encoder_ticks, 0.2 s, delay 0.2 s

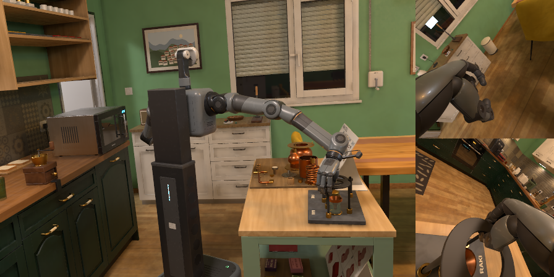R joints 0 89 -101 34 144 -68 113, -144 -826 908, -14 5 -99, -98 12 15, 0, tips 17 40 121, 24 50 123, 6 54 122, -13 49 121. L joints 10 38 10 126 39 -97 13, 521 350 1056, 0 0 -100, -100 9 0, 17, tips 17 -23 108, 26 -69 109, 6 -44 75, -13 -40 67. Torso joints 700. Base. Camera -1621 -1286 1464, 80 56 -20, 56 -83 -8
2047,3064,893,2430,3684,1272,3339,0,17,40,121,24,50,123,6,54,122,-13,49,121,2162,2476,2157,3482,2495,948,2200,17,17,-23,108,26,-69,109,6,-44,75,-13,-40,67,700,0,0,2048

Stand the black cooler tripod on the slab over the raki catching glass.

2026,3053,931,2418,3668,1272,3343,0,21,67,108,22,30,113,6,39,113,-12,49,121,2164,2477,2159,3482,2498,946,2200,17,17,-23,108,26,-69,109,6,-44,75,-13,-40,66,699,0,0,2048
